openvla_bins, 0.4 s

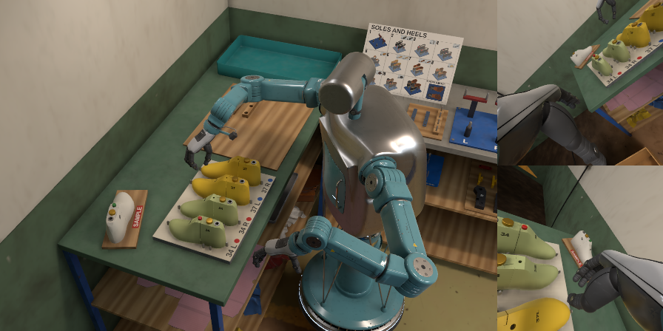R -172 -6 1891, 3 74 67, -92 28 -27, 23, tips 15 28 124, 24 66 125, 7 66 125. L 86 290 1532, 3 74 68, 96 17 -23, 96, tips 15 12 123, 21 -106 124, 4 -106 125. Base. Camera 2246, -3 -74 -67

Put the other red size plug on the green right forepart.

132 78 184 129 155 152 62 128 128 128 128 128 128 128 128 128 128 128 128 128 128 128 255 128 128 128 128 128 128 128 128 128 128 128 128
